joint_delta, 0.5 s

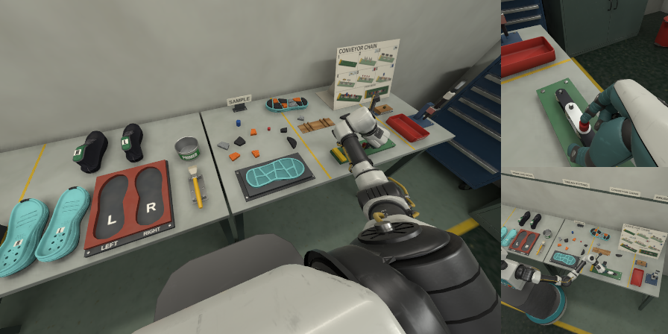R joints 20 46 66 -6 -85 135, 397 -730 66, 39 -43 -82, -75 -66 -1, 19, tips 15 22 124, 14 69 125, 6 44 74, -10 40 66, -22 39 59. Torso joints 332. Base. Camera 80 -26 602, 53 -21 -82, -35 -94 2

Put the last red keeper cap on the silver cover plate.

R487444625457467431506t500498500i500507500m500500499r500500499l501500500 B500500500
